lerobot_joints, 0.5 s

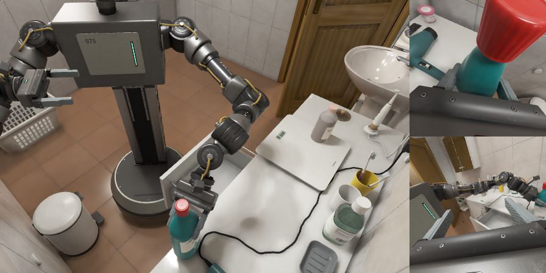R joints 53 30 -11 132 -65 21 -83, 394 -64 1245, -9 99 -7, 99 9 -6, 110. L joints 64 39 -51 86 -53 -22 -101, 732 232 1007, 68 -42 -60, -52 -85 0, 69. Torso joints 742. Camera 1027 257 1700, -67 7 -74, 9 100 1
{"right_j1.pos": 53.3, "right_j2.pos": 30.2, "right_j3.pos": -11.5, "right_j4.pos": 131.6, "right_j5.pos": -65.1, "right_j6.pos": 20.7, "right_j7.pos": -82.5, "right_grip.pos": 100, "left_j1.pos": 63.6, "left_j2.pos": 39.5, "left_j3.pos": -50.8, "left_j4.pos": 86.1, "left_j5.pos": -52.8, "left_j6.pos": -22.1, "left_j7.pos": -101.0, "left_grip.pos": 63, "t1.pos": 742.1}

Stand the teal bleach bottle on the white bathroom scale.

{"right_j1.pos": 53.3, "right_j2.pos": 30.2, "right_j3.pos": -11.5, "right_j4.pos": 131.6, "right_j5.pos": -65.1, "right_j6.pos": 20.6, "right_j7.pos": -82.5, "right_grip.pos": 100, "left_j1.pos": 68.7, "left_j2.pos": 39.4, "left_j3.pos": -49.8, "left_j4.pos": 86.9, "left_j5.pos": -58.9, "left_j6.pos": -21.7, "left_j7.pos": -96.3, "left_grip.pos": 54, "t1.pos": 742.1}
